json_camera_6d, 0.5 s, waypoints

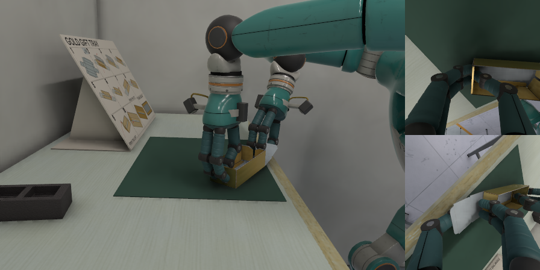R 129 39 691, -31 94 -16, -50 -30 -81, 21, tips 0 -19 145, 12 19 146, -12 19 146. L 35 69 571, -2 97 26, 59 -20 78, 0, tips 0 9 144, 12 -5 145, -12 -5 146. Base. Camera 234, 3 -97 -25
{"right": {"position": [0.129, 0.039, 0.691], "rotation": [0.810, 0.174, -0.560, -0.497, -0.304, -0.813], "gripper": 0.021, "thumb": [0.000, -0.019, 0.145], "index": [0.012, 0.019, 0.146], "middle": [-0.012, 0.019, 0.146]}, "left": {"position": [0.035, 0.069, 0.571], "rotation": [-0.807, -0.172, 0.565, 0.590, -0.196, 0.783], "gripper": 0.000, "thumb": [0.000, 0.009, 0.144], "index": [0.012, -0.005, 0.145], "middle": [-0.012, -0.005, 0.146]}, "base": [0.000, 0.000, 0.000]}

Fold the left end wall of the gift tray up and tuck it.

{"right": {"position": [0.120, 0.024, 0.673], "rotation": [0.810, 0.173, -0.561, -0.402, -0.534, -0.744], "gripper": 0.021, "thumb": [0.000, -0.019, 0.145], "index": [0.012, 0.019, 0.146], "middle": [-0.012, 0.018, 0.146]}, "left": {"position": [0.036, 0.069, 0.573], "rotation": [-0.809, -0.172, 0.562, 0.584, -0.125, 0.802], "gripper": 0.000, "thumb": [0.000, -0.010, 0.134], "index": [0.012, 0.009, 0.138], "middle": [-0.012, 0.012, 0.137]}, "base": [0.000, 0.000, 0.000]}
